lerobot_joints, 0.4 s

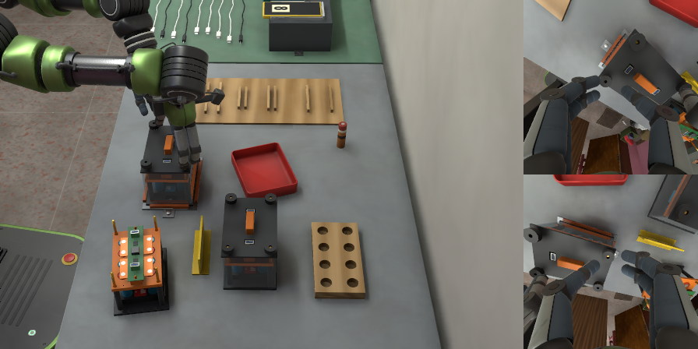R joints -3 38 55 36 -111 68, 652 -134 149, 0 0 -100, 54 -84 0, 30, tips 0 -24 146, 12 23 146, -12 23 147. L joints -25 15 92 15 -69 156, 560 -31 149, 1 0 -100, 67 -74 1, 29, tips 0 24 145, 12 -23 146, -12 -22 146. Torso joints 783. Base. Camera 983 -1060 1004, -14 71 -69, 98 19 0
{"right_j1.pos": -2.7, "right_j2.pos": 38.4, "right_j3.pos": 54.5, "right_j4.pos": 36.4, "right_j5.pos": -110.8, "right_j6.pos": 68.0, "right_grip.pos": 24, "right_thumb_x.pos": 0.0, "right_thumb_y.pos": -24.2, "right_thumb_z.pos": 145.6, "right_index_x.pos": 11.5, "right_index_y.pos": 23.0, "right_index_z.pos": 146.4, "right_middle_x.pos": -11.5, "right_middle_y.pos": 22.5, "right_middle_z.pos": 146.6, "left_j1.pos": -24.9, "left_j2.pos": 14.9, "left_j3.pos": 91.6, "left_j4.pos": 15.4, "left_j5.pos": -69.0, "left_j6.pos": 156.5, "left_grip.pos": 23, "left_thumb_x.pos": 0.0, "left_thumb_y.pos": 23.7, "left_thumb_z.pos": 145.4, "left_index_x.pos": 11.5, "left_index_y.pos": -22.9, "left_index_z.pos": 146.4, "left_middle_x.pos": -11.5, "left_middle_y.pos": -22.3, "left_middle_z.pos": 146.0, "t1.pos": 783.3, "forward.pos": 0.0, "left.pos": 0.0, "turn_left.pos": 0.0}

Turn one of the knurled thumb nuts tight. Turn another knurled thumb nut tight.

{"right_j1.pos": -2.8, "right_j2.pos": 36.8, "right_j3.pos": 56.7, "right_j4.pos": 37.9, "right_j5.pos": -108.2, "right_j6.pos": 72.6, "right_grip.pos": 24, "right_thumb_x.pos": 0.0, "right_thumb_y.pos": -24.2, "right_thumb_z.pos": 145.7, "right_index_x.pos": 11.5, "right_index_y.pos": 23.4, "right_index_z.pos": 146.5, "right_middle_x.pos": -11.5, "right_middle_y.pos": 22.4, "right_middle_z.pos": 147.0, "left_j1.pos": -24.0, "left_j2.pos": 14.7, "left_j3.pos": 90.9, "left_j4.pos": 19.3, "left_j5.pos": -70.1, "left_j6.pos": 150.5, "left_grip.pos": 23, "left_thumb_x.pos": 0.0, "left_thumb_y.pos": 23.7, "left_thumb_z.pos": 145.3, "left_index_x.pos": 11.5, "left_index_y.pos": -22.4, "left_index_z.pos": 146.3, "left_middle_x.pos": -11.5, "left_middle_y.pos": -22.5, "left_middle_z.pos": 146.0, "t1.pos": 783.3, "forward.pos": 0.0, "left.pos": 0.0, "turn_left.pos": 0.0}
